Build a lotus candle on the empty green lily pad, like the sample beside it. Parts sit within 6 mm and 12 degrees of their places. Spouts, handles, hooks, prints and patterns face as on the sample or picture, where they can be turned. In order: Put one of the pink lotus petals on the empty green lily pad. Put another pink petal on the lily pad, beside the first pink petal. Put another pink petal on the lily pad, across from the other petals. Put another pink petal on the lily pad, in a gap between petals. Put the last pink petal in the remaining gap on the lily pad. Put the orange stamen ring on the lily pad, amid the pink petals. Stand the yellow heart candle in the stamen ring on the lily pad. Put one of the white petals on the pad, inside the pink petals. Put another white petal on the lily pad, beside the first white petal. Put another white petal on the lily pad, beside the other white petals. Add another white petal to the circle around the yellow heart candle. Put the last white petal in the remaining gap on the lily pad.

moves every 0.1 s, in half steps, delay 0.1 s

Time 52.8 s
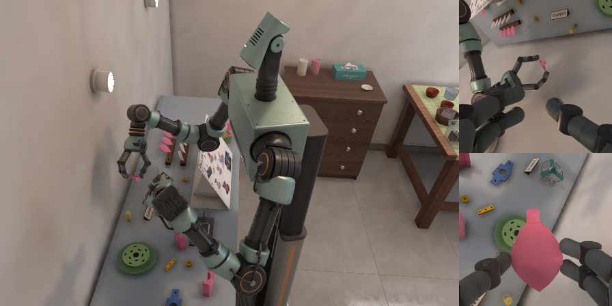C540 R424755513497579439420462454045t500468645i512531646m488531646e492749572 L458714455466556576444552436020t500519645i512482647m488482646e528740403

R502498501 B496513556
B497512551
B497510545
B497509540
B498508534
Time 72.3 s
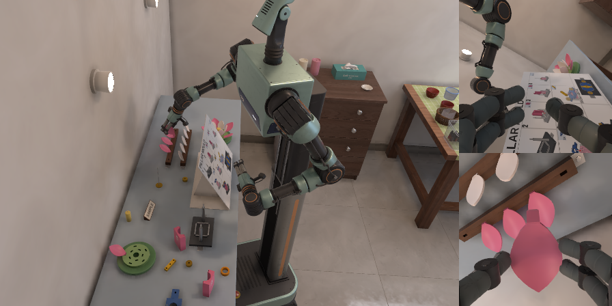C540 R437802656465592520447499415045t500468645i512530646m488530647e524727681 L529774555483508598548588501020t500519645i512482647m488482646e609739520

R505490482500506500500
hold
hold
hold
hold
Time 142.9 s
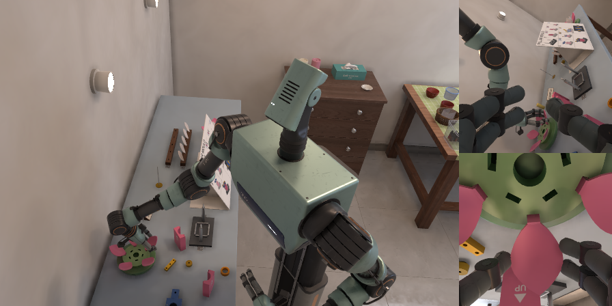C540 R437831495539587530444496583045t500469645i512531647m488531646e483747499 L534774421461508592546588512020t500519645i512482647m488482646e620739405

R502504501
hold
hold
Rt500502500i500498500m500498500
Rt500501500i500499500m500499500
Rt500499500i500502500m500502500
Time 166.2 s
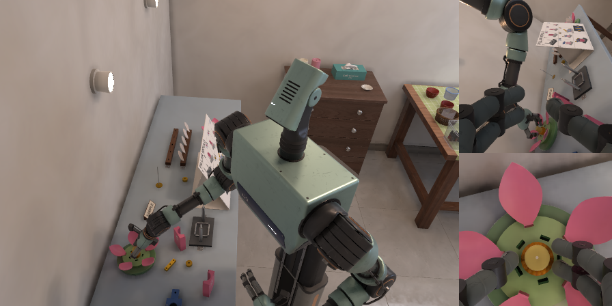C540 R424830485452587512524500597031t500475645i512524647m488523646e515749514 L534774421461508592546588512020t500519645i512482647m488482646e620739405

R513458499
R516450501501496498500
R526454515507484493500
R533464534514474485500
R540474555519464479500
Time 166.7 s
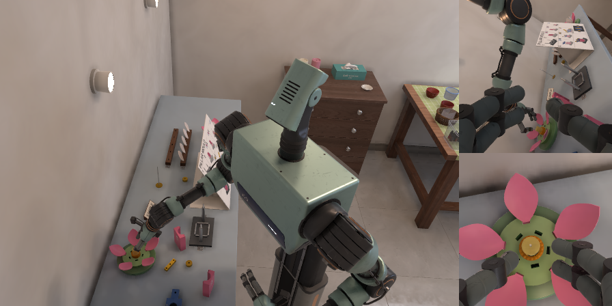C540 R429819487455588512516496599031t500475645i512524647m488523646e518746522 L534774421461508592546588512020t500519645i512482647m488482646e620739405

R543482569522458474500
R543488576525454473500
R540490578525456473500
R541492580526456471500
R540494578524456470500
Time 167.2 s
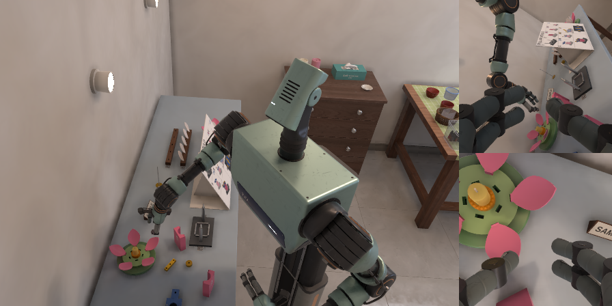C540 R439816504469594515478477595031t500475645i512524647m488523646e512729543 L534774421461508592546588512020t500519645i512482647m488482646e620739405

R540494578524456470500
R539496576523460472500
R534496565518466476500
R528496552515472481500
R520496535512480486500
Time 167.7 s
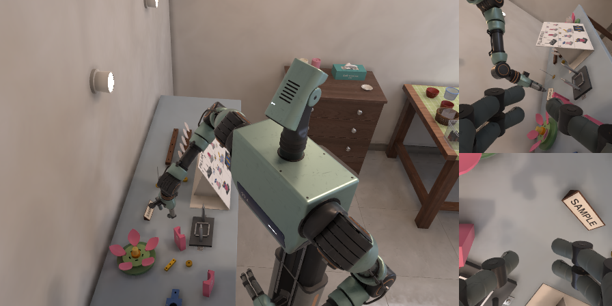C540 R451815526487595527436471571031t500475645i512524647m488523646e503711554 L534774421461508592546588512020t500519645i512482647m488482646e620739405

R515498522507488490500
R506498509503494495500
hold
R501498498
hold
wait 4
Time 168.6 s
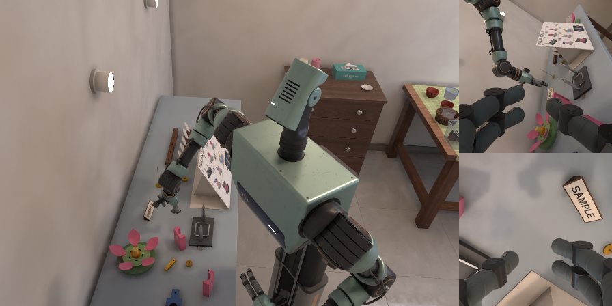C540 R453815531490595531428472564031t500475645i512524647m488523646e501707556 L534774421461508592546588512020t500519645i512482647m488482646e620739405

hold
B499498500
B496493500
R501500498 B491486500
B486479500
B481472500
B477465500
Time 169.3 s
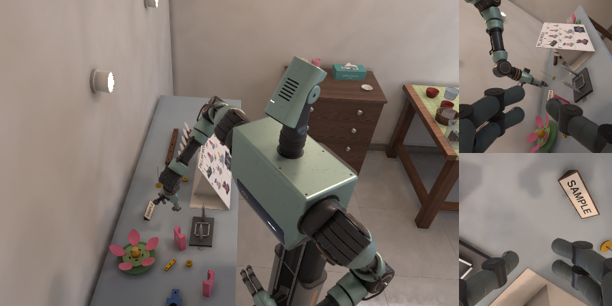C540 R453814536490595531428472564031t500475645i512524647m488523646e501708562 L534774426461508592546588512020t500519645i512482647m488482646e620739411

B473459499
B470454499
B467450500
B465446500
B464444499
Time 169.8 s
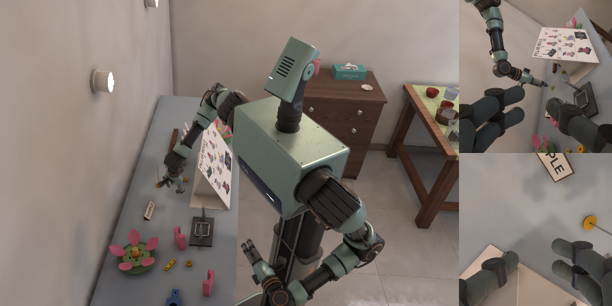C540 R454815564490595531428472564031t500475645i512524647m488523646e502708589 L535774454461508592546588512020t500519645i512482647m488482646e621739439

B463443499
B462441500
B462442500
B461441500
B463443499
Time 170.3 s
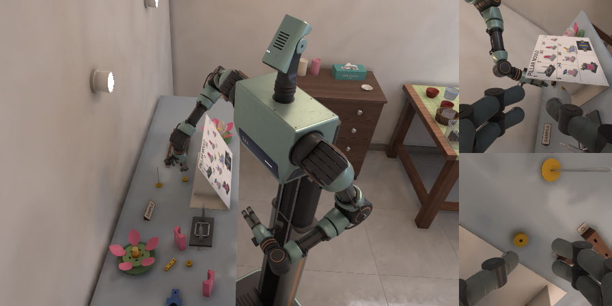C540 R455815601490595531429472564031t500475645i512524647m488523646e504708626 L536774492461508592546588512020t500519645i512482647m488482646e621739475

B466446499
B468450500
B471455500
B474461500
B478467500
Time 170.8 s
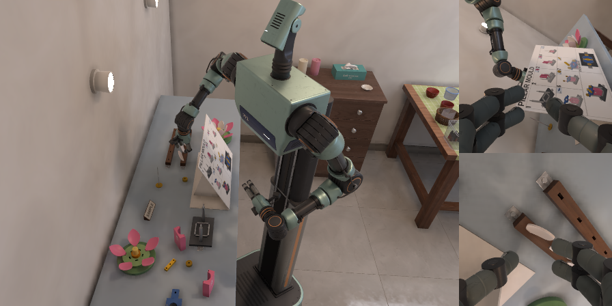C540 R456815636490595530429472564031t500475645i512524647m488523646e505708660 L537774527462508592546588511020t500519645i512482647m488482646e622739509

B482473500
B487480499
B491487499
hold
hold
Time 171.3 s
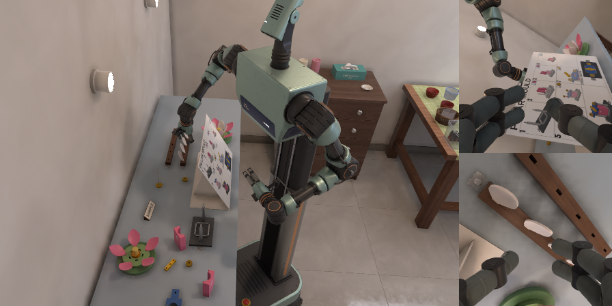C540 R458815652490595530429472564031t500475645i512524647m488523646e506708676 L537774543462508592546588511020t500519645i512482647m488482646e623739525

hold
hold
hold
hold
hold
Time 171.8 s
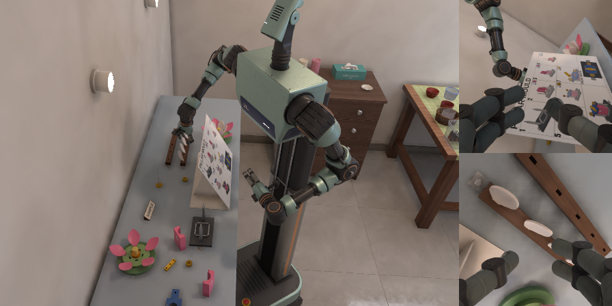C540 R457815651490595531429472564031t500475645i512524647m488523646e506708677 L537774542462508592546588512020t500519645i512482647m488482646e623739525

hold
hold
hold
R500498507502496497500
R496500524504490491500
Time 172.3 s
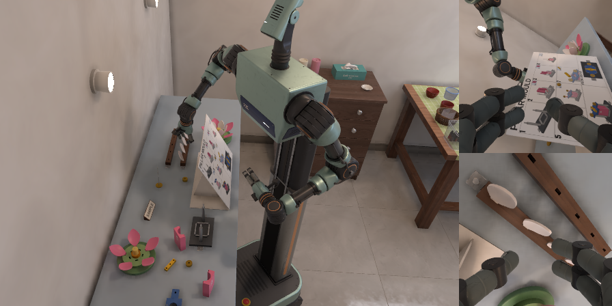C540 R457815652490595531429472564031t500475645i512524647m488523646e506708677 L537774542462508592546588512020t500519645i512482647m488482646e623739525

R494500546508480481500
R491500566513472473500
R487498582515466467500
R486496591514462461500
R486492598512460460500
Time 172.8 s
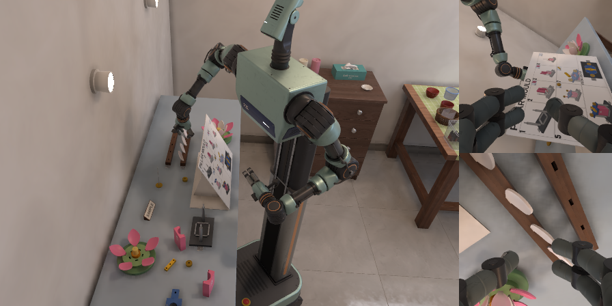C540 R456815664500593536415481549031t500475645i512524647m488523646e500705677 L537774542462508592546588512020t500519645i512482647m488482646e623739525

R489490598512460460500
R490488596512462463500
R491490587510466466500
R492494571506472473500
R495502554504478479500
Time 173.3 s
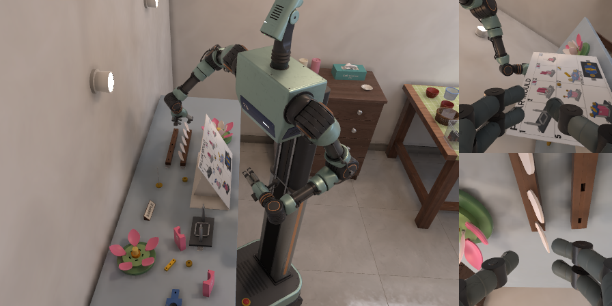C540 R452813692518585550402513513031t500475645i512524647m488523646e497708675 L537774542462508592546588512020t500519645i512482647m488482646e623739525

R498518532505488489500
R502532516502496497500
R504532505
R503522502
R502512501
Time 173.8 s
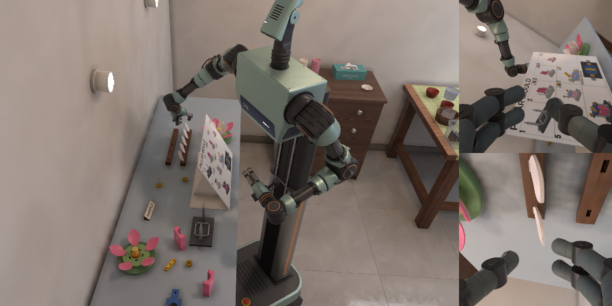C540 R452818701522582553403523504031t500475645i512524647m488523646e499718669 L537774542462508592546588512020t500519645i512482647m488482646e623739525

R502504501
hold
hold
hold
R499512502t500505500i500495500m500496500
R497526505499498502500
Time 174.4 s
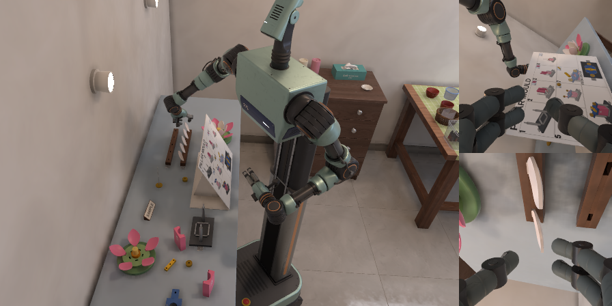C540 R452821702521582554403523504031t500475645i512524647m488523646e499720668 L537774542462508592546588512020t500519645i512482647m488482646e623739525

R499530509i500495500
R503526509t500504500i500496500m500496500
R505520508t500503499i500498499m500499500
R505516508t500509497i500493498m500494499
R505512508t500502500i500499500m500499500
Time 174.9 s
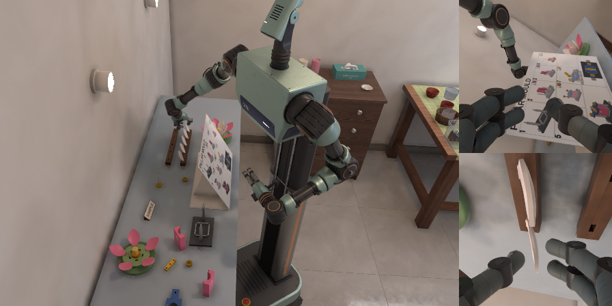C540 R452828704521582553403522503019t500481645i512518646m488518646e498726663 L537774542462508592546588512020t500519645i512482647m488482646e623739525

R505510503t500505499i500495499m500496499
Rt500496502i500503501m500501501
Ri500502501
hold
hold
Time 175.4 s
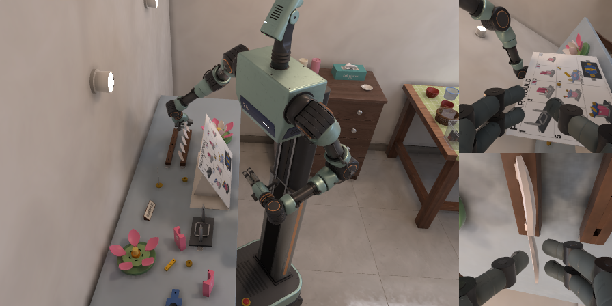C540 R453830705520582553403522503015t500484645i512516646m488517646e498728661 L537774542462508592546588512020t500519645i512482647m488482646e623739525

hold
Rt500504500i500496500m500496500
Rt500505500i500495500m500495500
Rt500505500i500495500m500495500
Rt500505500i500495500m500495500
Rt500505500i500495500m500495500
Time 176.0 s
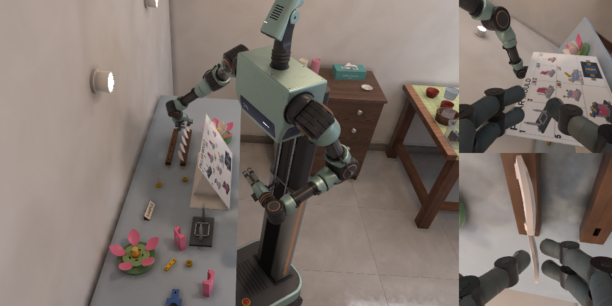C540 R453830705520582553403522503009t500486646i512513647m488513647e498728661 L537774542462508592546588512020t500519645i512482647m488482646e623739525

Rt500505500i500495500m500495500
Rt500505500i500495500m500495500
Rt500502500i500498500m500497500
Rt500508496i500494497m500494497
Rt500516491i500488494m500488494
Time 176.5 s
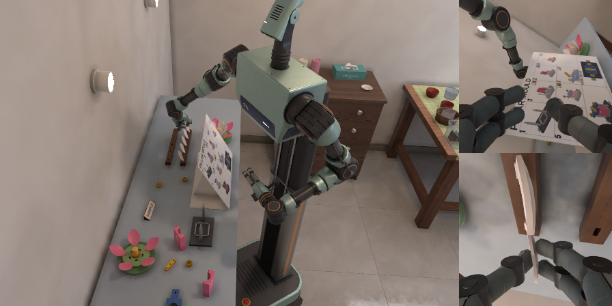C540 R453830705520582553403522503000t500492646i512507647m488508647e498728661 L537774542462508592546588512020t500519645i512482647m488482646e623739525

Rt500522487i500483491m500483491
R501490498
R500482500i500483492m500483492
R500476500
R499472497
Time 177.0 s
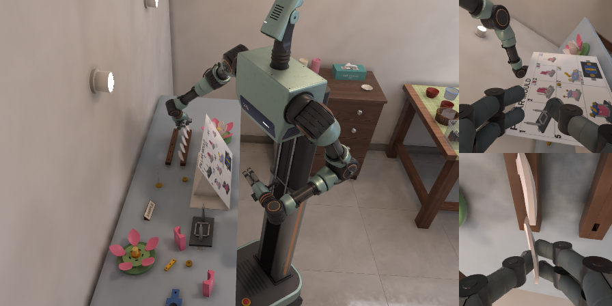C540 R453829705520582554403522503000t500494645i512506646m488506646e498727662 L537774542462508592546588512020t500519645i512482647m488482646e623739525

R481466492502496504500
R458460484505490508500
R443460463508484510500
R435460438508480513500
R440464413507478514500
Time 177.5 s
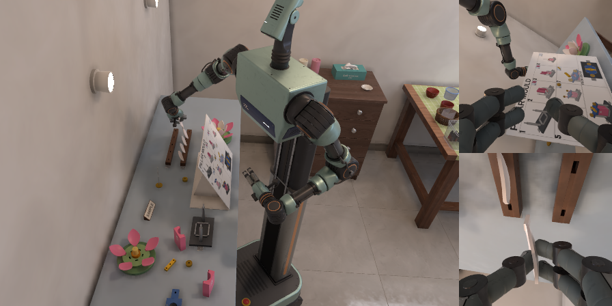C540 R443819700511581558401516495000t500494645i512506646m488506646e498721667 L537774542462508592546588512020t500519645i512482647m488482646e623739525

R450468393506478513500
R464476383504480512500
R469476379503480514500
R473476380503480514500
R478478383501480513500
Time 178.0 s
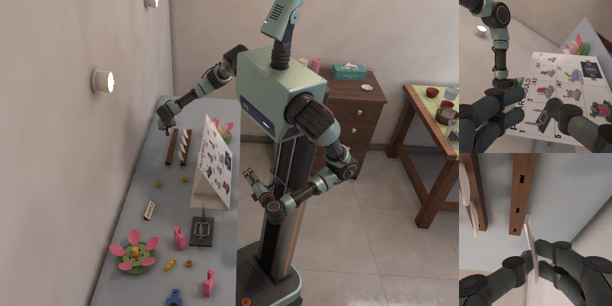C540 R431812674491578561403506478000t500494645i512506646m488506646e500726663 L537774542462508592546588512020t500519645i512482647m488482646e623739525

R484480396500482512500
R489482411501486510500
R492486440500490507500
R496490462499494504500
R499496483
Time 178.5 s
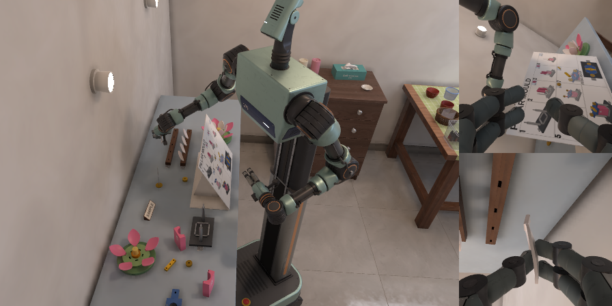C540 R426807649475576559407497464000t500494645i512506646m488506646e505737653 L537774542462508592546588512020t500519645i512482647m488482646e623739525

hold
hold
hold
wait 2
B502502501
B507509505
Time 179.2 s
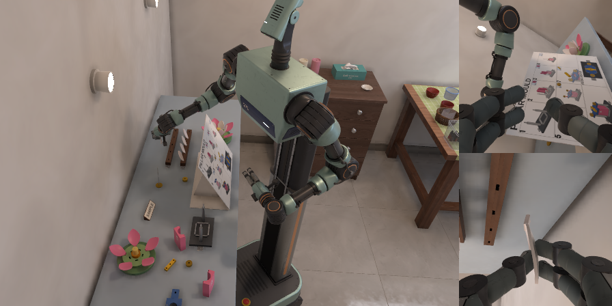C540 R426807647473576559407496463000t500494645i512506646m488506646e506738652 L537774542462508592546588512020t500519645i512482647m488482646e623739525

B515518510
B523527515
B529535519
R498496489503500499500 B535543524
B539548527
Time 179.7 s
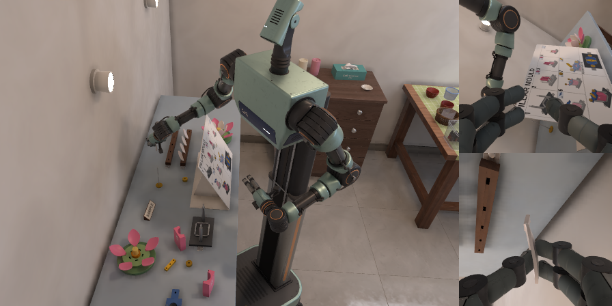C540 R421807628471576557409496459000t500494645i512506646m488506646e500739635 L536774528458508590546588513020t500519645i512482647m488482646e623740513

B540550528
B540550528
R502498501 B540549527
B538547526
B533541523
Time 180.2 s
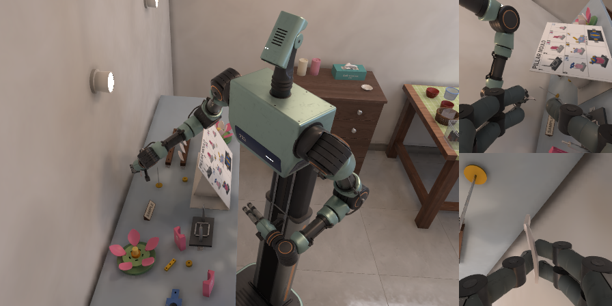C540 R410807578465576555413496450000t500494645i512506646m488506646e489739594 L536774490449508586544588518020t500519645i512482647m488482646e623739486

B529536520
B522527515
B515518511
B507508506
hold
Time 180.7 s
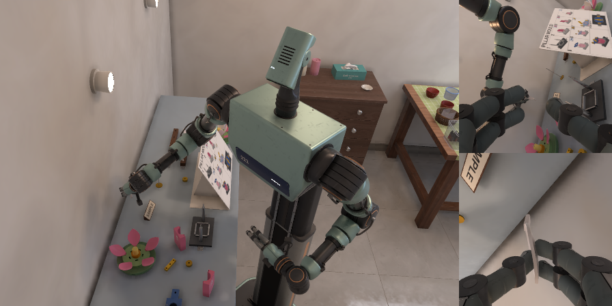C540 R407807544461576553417496445000t500494645i512506646m488506646e485739567 L539774465443507582543588522020t500519645i512482647m488482646e626739468

hold
hold
hold
hold
hold
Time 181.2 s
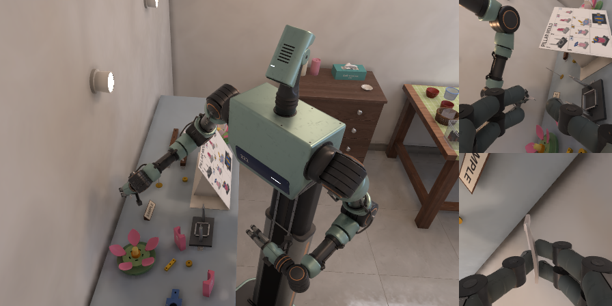C540 R407807545461576552417496444000t500494645i512506646m488506646e484739566 L538774467443508582543588521020t500519645i512482647m488482646e626739468

Rt500520489i500483491
hold
hold
R502498487
R502496468499500497500
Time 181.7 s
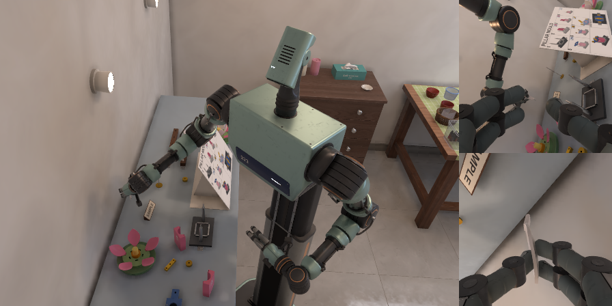C540 R407807544461576552417496444000t500494645i512506646m488506646e484739566 L538774466443508582543588521020t500519645i512482647m488482646e626739468

R503494440499500494500
R503492418500500493500
R504492400501500491500
R503494390500502488500
R506496385500502488500
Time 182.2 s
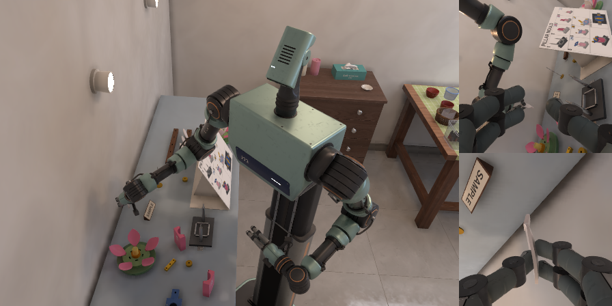C540 R407806527465578552417500444000t500494645i512506646m488506646e485747550 L538774466443508582543588521020t500519645i512482647m488482646e626739468

R510498387500500488500
R513502389500500488500
R515506390500500488500
R516512396500500488500
R516516403499500490500
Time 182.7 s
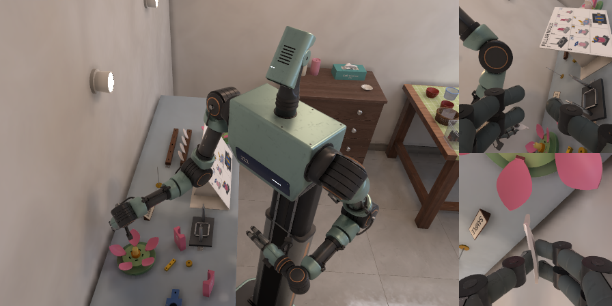C540 R410807497475581553417510445000t500494645i512506646m488506646e484751518 L538774465443508582543588521020t500519645i512482647m488482646e626739468

R515518426498500492500
R512520446500500493500
R508528474
R503534495
R501532503
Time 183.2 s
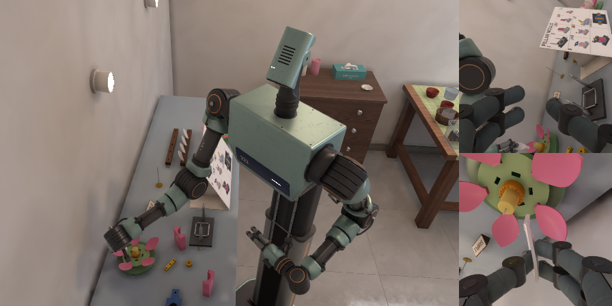C540 R413813478481582554418517445000t500494645i512506646m488506646e480747500 L538774465443508582543588521020t500519645i512482647m488482646e626739468

R501520503
R502512501
R502506501
hold
hold
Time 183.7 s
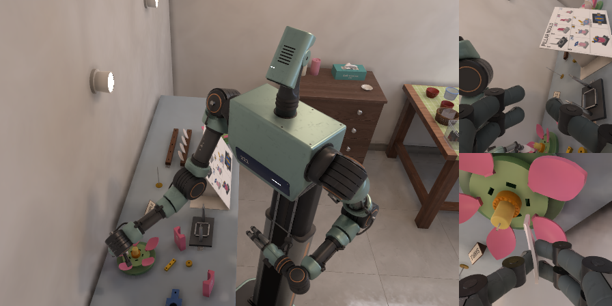C540 R413818478481583553418517445000t500494645i512506646m488506646e479746498 L538774465443508582543588521020t500519645i512482647m488482646e626739468

hold
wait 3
R502498504
hold
hold
hold
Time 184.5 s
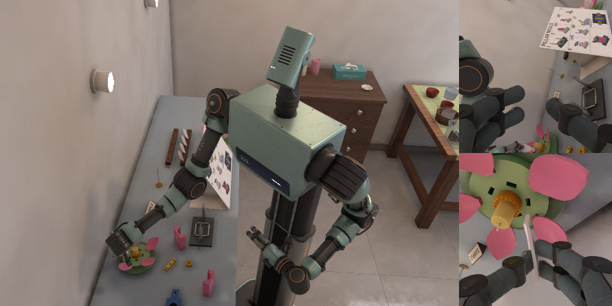C540 R413818479481583553418517445000t500494645i512506646m488506646e480746499 L538774465443508582543588521020t500519645i512482647m488482646e626739468

R504498501497498501500
R507500500496496499500
R511500502496494499500
R509500501496496499500
R506504502496498499500
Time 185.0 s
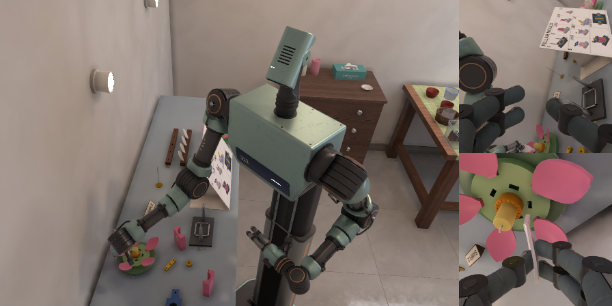C540 R414819479480584551419515443000t500494645i512506646m488506646e482747501 L538774465443508582543588521020t500519645i512482647m488482646e626739468

R502508501
R502516501
R502520501
R500516500
R502512501
